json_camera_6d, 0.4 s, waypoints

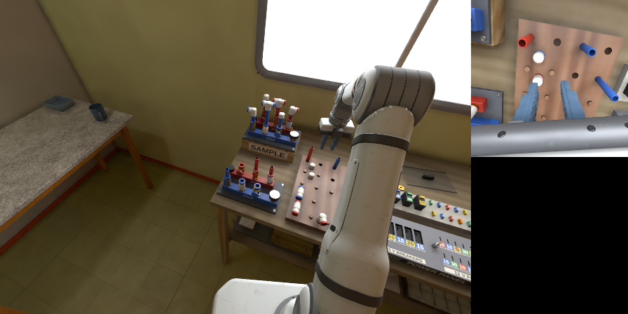R 369 -42 866, -1 70 71, 99 10 -9, 29. Base. Camera 743, 0 -70 -72
{"arm": {"position": [0.369, -0.042, 0.866], "rotation": [0.138, -0.706, 0.695, 0.990, 0.103, -0.092], "gripper": 0.029}, "base": [0.000, 0.000, 0.000]}

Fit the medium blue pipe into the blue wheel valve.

{"arm": {"position": [0.446, -0.018, 0.911], "rotation": [0.138, -0.707, 0.694, 0.990, 0.100, -0.096], "gripper": 0.029}, "base": [0.000, 0.000, 0.000]}
